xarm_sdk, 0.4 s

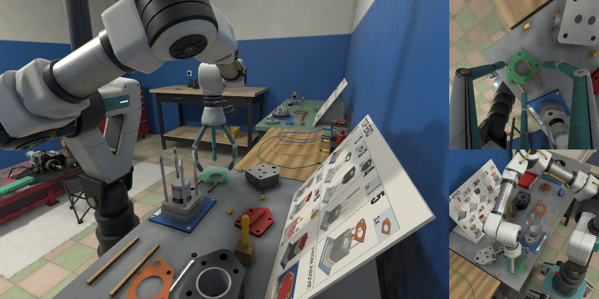R 298 192 61, 0 0 -100, 47 -88 0, 96, tips 0 -55 200, 47 28 199, -47 28 199. Camera 611 -451 392, -37 86 -36, 92 39 -2
arm.set_servo_cartesian([298.0, 192.0, 60.6, 180.0, 0.1, 27.9])
arm.set_gripper_position(469)
arm.move_thumb(0.0, -54.7, 199.9)
arm.move_index(47.1, 27.5, 199.4)
arm.move_middle(-47.1, 27.6, 199.4)

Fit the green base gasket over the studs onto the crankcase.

arm.set_servo_cartesian([298.4, 190.9, 31.0, 179.6, -0.4, 27.9])
arm.set_gripper_position(470)
arm.move_thumb(0.0, -54.9, 199.9)
arm.move_index(47.1, 27.6, 199.5)
arm.move_middle(-47.1, 27.6, 199.5)
